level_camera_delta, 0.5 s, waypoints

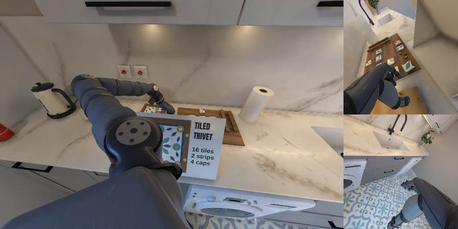R 521 323 -330, 0 100 0, 91 0 41, 96, tips 15 -12 123, 21 106 124, 4 106 125, -13 107 122, -28 104 102. L -26 538 510, -9 97 -22, -99 -7 8, 35, tips 15 -12 124, 15 -82 126, 7 -43 74, -10 -41 66, -21 -39 59. Base. Head 66 43. Camera 601, 0 68 73, 100 0 0

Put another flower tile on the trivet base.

R500500500 L578520451486490493499t500500500i500500500m500500500r500500499l500500500
